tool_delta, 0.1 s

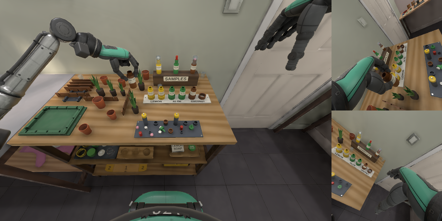R 275 115 293, 1 100 0, 0 0 100, 96, tips 15 -12 123, 21 106 124, 4 106 125, -13 107 122, -28 104 102. L -150 253 418, 17 98 10, -82 20 -54, 25, tips 15 -26 124, 24 -66 125, 6 -68 125, -10 -43 56, -22 -41 51. Base. Head 0 42. Camera 464, 0 75 66, 100 0 0

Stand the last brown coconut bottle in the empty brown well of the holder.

R500500500500500500500 L518450505501498493485t501489497i498505499m500504499r500500500l501501501 B500500500
